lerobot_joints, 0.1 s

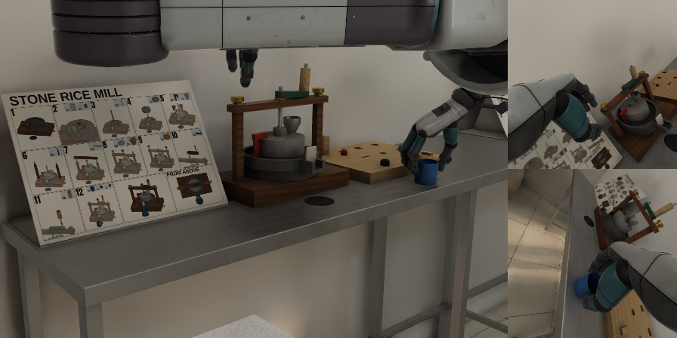R joints 91 85 -86 128 74 -34 -23, 546 -323 47, 23 -11 -97, 45 89 1, 51, tips 22 22 153, 33 94 154, 9 93 155. L joints 114 76 -81 137 50 -45 55, 634 190 305, 35 -24 -91, -84 36 -41, 40, tips 22 -28 153, 34 -89 155, 9 -88 154. Torso joints 430. Base. Camera -373 957 419, 76 -60 -25, -62 -78 0
{"right_j1.pos": 91.2, "right_j2.pos": 85.4, "right_j3.pos": -86.1, "right_j4.pos": 128.3, "right_j5.pos": 73.8, "right_j6.pos": -33.8, "right_j7.pos": -23.1, "right_grip.pos": 43, "right_thumb_x.pos": 21.6, "right_thumb_y.pos": 21.8, "right_thumb_z.pos": 153.1, "right_index_x.pos": 33.4, "right_index_y.pos": 93.9, "right_index_z.pos": 154.4, "right_middle_x.pos": 9.1, "right_middle_y.pos": 93.2, "right_middle_z.pos": 154.7, "left_j1.pos": 113.7, "left_j2.pos": 76.5, "left_j3.pos": -81.5, "left_j4.pos": 136.8, "left_j5.pos": 50.2, "left_j6.pos": -45.0, "left_j7.pos": 55.1, "left_grip.pos": 34, "left_thumb_x.pos": 21.5, "left_thumb_y.pos": -27.6, "left_thumb_z.pos": 152.9, "left_index_x.pos": 33.7, "left_index_y.pos": -88.6, "left_index_z.pos": 154.7, "left_middle_x.pos": 9.2, "left_middle_y.pos": -88.3, "left_middle_z.pos": 154.3, "t1.pos": 430.1, "forward.pos": 0.0, "left.pos": 0.0, "turn_left.pos": 0.0}

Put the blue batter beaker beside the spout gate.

{"right_j1.pos": 91.2, "right_j2.pos": 85.4, "right_j3.pos": -86.1, "right_j4.pos": 128.2, "right_j5.pos": 73.8, "right_j6.pos": -33.8, "right_j7.pos": -23.1, "right_grip.pos": 29, "right_thumb_x.pos": 21.8, "right_thumb_y.pos": 36.8, "right_thumb_z.pos": 150.9, "right_index_x.pos": 32.7, "right_index_y.pos": 86.1, "right_index_z.pos": 153.2, "right_middle_x.pos": 9.1, "right_middle_y.pos": 84.7, "right_middle_z.pos": 152.3, "left_j1.pos": 113.7, "left_j2.pos": 76.5, "left_j3.pos": -81.5, "left_j4.pos": 136.8, "left_j5.pos": 50.2, "left_j6.pos": -45.0, "left_j7.pos": 55.0, "left_grip.pos": 34, "left_thumb_x.pos": 21.7, "left_thumb_y.pos": -27.7, "left_thumb_z.pos": 152.9, "left_index_x.pos": 34.3, "left_index_y.pos": -89.4, "left_index_z.pos": 154.7, "left_middle_x.pos": 9.2, "left_middle_y.pos": -87.6, "left_middle_z.pos": 154.3, "t1.pos": 430.1, "forward.pos": -0.1, "left.pos": -0.1, "turn_left.pos": 0.0}
